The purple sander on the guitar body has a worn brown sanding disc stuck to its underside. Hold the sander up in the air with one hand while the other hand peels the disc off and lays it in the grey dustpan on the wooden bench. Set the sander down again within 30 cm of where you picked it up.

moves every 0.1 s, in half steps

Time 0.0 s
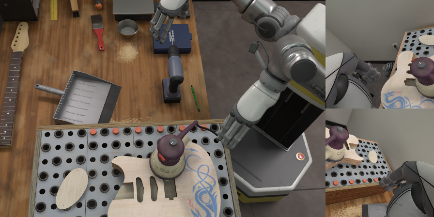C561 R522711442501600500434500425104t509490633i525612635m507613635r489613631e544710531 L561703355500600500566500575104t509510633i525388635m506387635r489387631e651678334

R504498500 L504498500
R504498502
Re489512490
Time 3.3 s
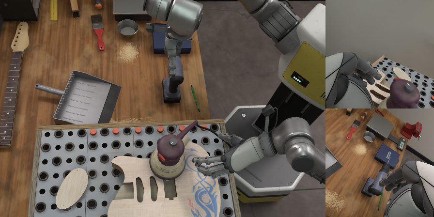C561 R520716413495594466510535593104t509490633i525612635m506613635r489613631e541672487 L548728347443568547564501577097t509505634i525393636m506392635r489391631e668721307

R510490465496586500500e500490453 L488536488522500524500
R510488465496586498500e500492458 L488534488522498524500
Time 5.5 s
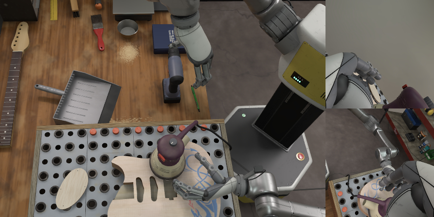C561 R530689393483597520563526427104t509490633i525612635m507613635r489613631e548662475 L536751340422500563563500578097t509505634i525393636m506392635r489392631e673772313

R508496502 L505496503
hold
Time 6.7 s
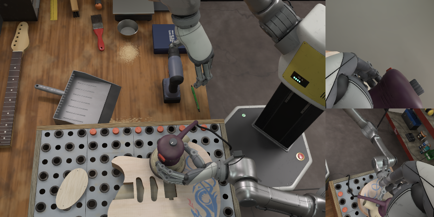C561 R530689394483597520563526427104t509490633i525612635m507613635r489613631e548662475 L521751353423500564564501577081t510499634i525401636m506402635r489402631e657775323

L470498530t501497500i500504500m500505500r500505500
L482496520i500504500m500505500r500505500
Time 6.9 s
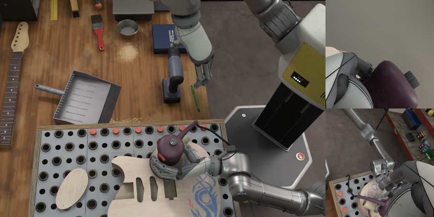C561 R530689394483597520563526427104t509490633i525612635m507613635r489613631e548662475 L517751356423500564564501577077t511498634i525404636m506405635r489405631e653776326

L493496510t501497500i500504500m500505500r500505500
Lt501497500i500504500m500505500r500505500
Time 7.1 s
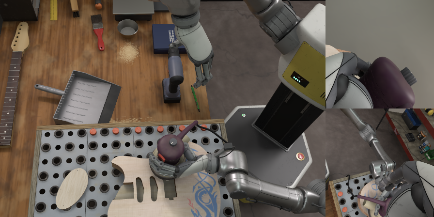C561 R530689394483597520563526427104t509490633i525612635m507613635r489613631e548662475 L515750358423500564564500577072t511496634i525406636m506408635r489408631e651776327

Lt501497500i500504500m500505500r500505500
Lt501497500i500504500m500505500r500505500
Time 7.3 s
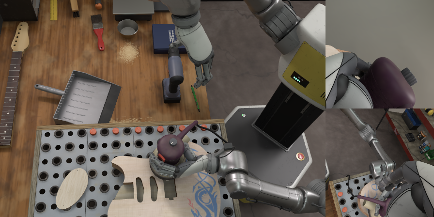C561 R530689393483597520563526427104t509490633i525612635m507613635r489613631e548662475 L515750357423500563563500577067t511494634i525409636m506412635r489411631e651776328

Lt501496500i500504500m500505500r500505500
Lt501496500i500505500m500505500r500505500
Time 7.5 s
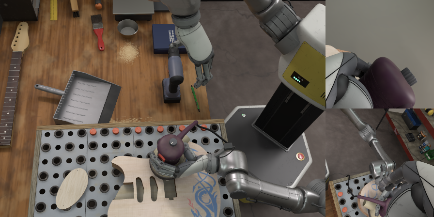C561 R530689394483597520563526427104t509490633i525612635m507613635r489613631e548662475 L515750357423500563563500577063t512492634i525411636m506415635r489415631e651776328

Lt501496500i500505500m500505500r500505500
Lt501496500i500505500m500505500r500505500
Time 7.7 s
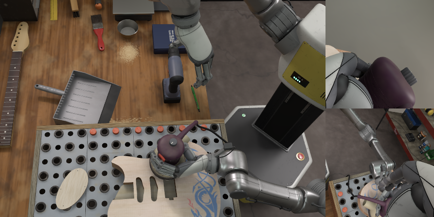C561 R530689394483597520563526427104t509490633i525612635m507613635r489613631e548662475 L515750357423500563563500577057t512489634i525415636m506418635r489418631e651776328

Lt501495500i500505500m500505500r500505500
Lt501495500i500505500m500505500r500499500
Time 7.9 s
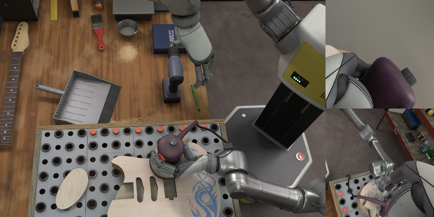C561 R530689394483597520563526427104t509490633i525612635m507613635r489613631e548662475 L515751357423500563563500577051t512487634i525418636m506421635r489419631e651776328

L504498502t500499500i500506500m500505500r500499500
Ri499500500m500493500r500498500 Lt500501500i500506500m500505500
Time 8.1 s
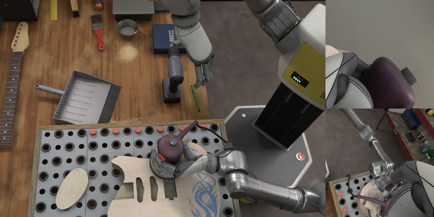C561 R530689394483597520563526427104t509490633i525612635m507613635r489613631e548662475 L515751358423500563563501577047t513486634i525421636m506424635r489418632e651776328

Ri496500500m499472494r499479500 Li500506500m500505500
Ri493500500m499446474r499445485 Li500506500m500505500
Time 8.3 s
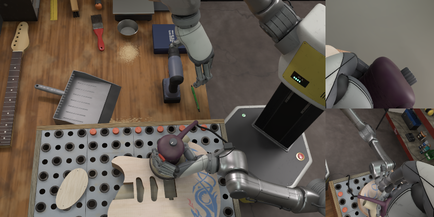C561 R530689394483597520563526427101t509490633i523612635m506602634r488607632e548662475 L515751358423500563563501577044t512487634i525425636m506427635r489418632e651776328

Ri493500499m500445451r500437458 Li500506500m500505500
Rm501467458r501457444 Li500501500m500505500
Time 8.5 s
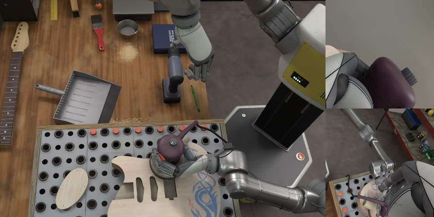C561 R530689393483597520563526427078t509490633i518610635m505558609r488558615e548662475 L515751357423500563563500577042t512487634i525427636m506431635r489418632e651776328

Ri498502499m501490477r502485458 Lm500505500
Rm501498492 Lm500505500
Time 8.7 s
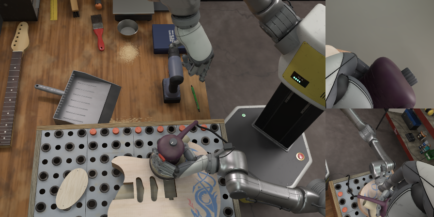C561 R530689393483597520563526427072t509490633i517608635m506548586r489543577e548662475 L515751357423500563563500577041t512488634i525427636m506434635r489418632e651776328

Rm500499494r501500494 Lm500505500
Lm500505500
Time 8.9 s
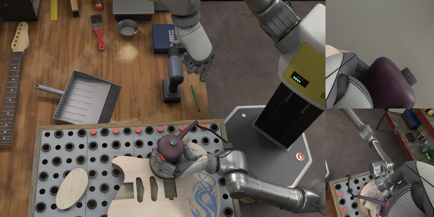C561 R530689394483597520563526427072t509490633i516609635m507547583r490543573e548662475 L515751357423500563563500577040t512487634i525426636m506437636r489418632e651776328

Lm500503500
Lt501482498i499510497m500503498r500502500
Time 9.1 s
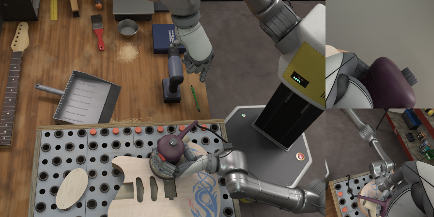C561 R530689393483597520563526427072t509490633i516610635m506547581r490543571e548662475 L515751357423500563563500577039t512488634i525426636m506438636r489418632e651776328

Lt503466493i498518494m500507495r500504499
Lt505455486i498524491m500512493r500506499
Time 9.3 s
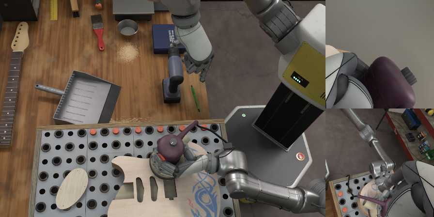C561 R530689394483597520563526427072t509490633i516610635m506547580r490543571e548662475 L515751358423500563563501577030t514480633i524430634m506438635r489419631e651776328

Lt503462488m499513494r500508498
Lt502466490
